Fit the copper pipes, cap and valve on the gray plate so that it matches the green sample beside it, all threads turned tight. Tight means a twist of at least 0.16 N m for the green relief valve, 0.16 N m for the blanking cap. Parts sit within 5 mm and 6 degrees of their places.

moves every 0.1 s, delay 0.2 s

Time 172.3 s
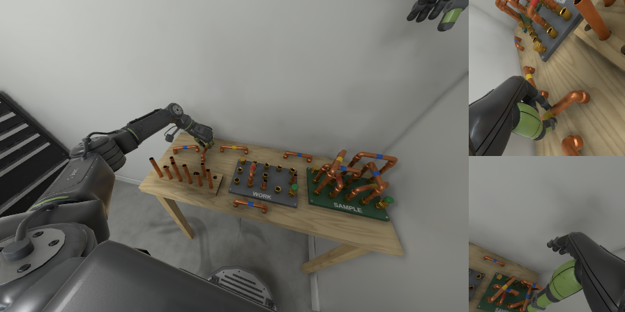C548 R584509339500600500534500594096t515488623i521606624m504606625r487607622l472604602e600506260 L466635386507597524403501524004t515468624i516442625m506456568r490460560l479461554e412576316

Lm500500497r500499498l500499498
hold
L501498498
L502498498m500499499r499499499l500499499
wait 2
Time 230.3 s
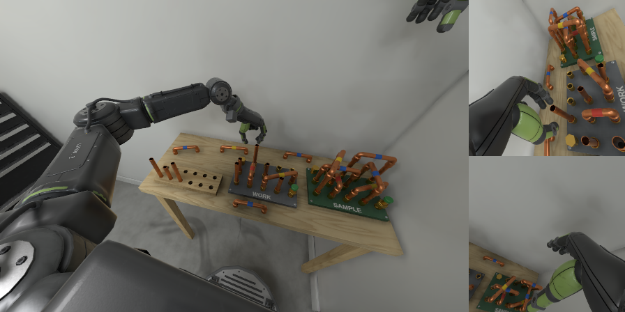C548 R584509339500600500534500594096t515488623i521606624m504606625r487607622l472604602e600507260 L514600359504600497402504482031t515476624i524430626m506430625r490459563l479461557e422557324

L452498486500518500500
L452500486500518500500r500501501
L453501486500519501500r500501501
L453501486500519501500l501500500
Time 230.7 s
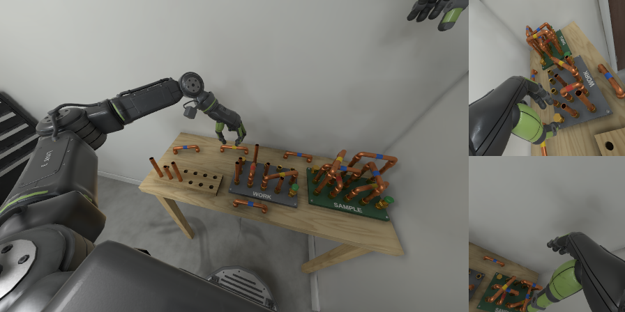C548 R584509339500600500534500594096t515488623i521606624m504606625r487607622l472604602e600506260 L491597352504600497401504513031t515476624i524431626m506430625r490459565l478461559e406557315

L453503486500518500500
L452504486500518500500e481499484
L452506486500519500500e483496485
L453507487500519500500
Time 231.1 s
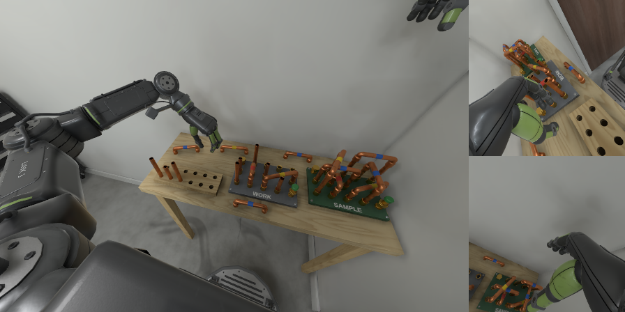C548 R584509339500600500534500594096t515488623i521606624m504606625r487607622l472604602e600506260 L470599347503600497408505540031t515476624i524431626m506430625r490460566l479461559e396558308

L455508487500517501500
L458510488500516501500
L466511490500513501500
L478511493500509500500
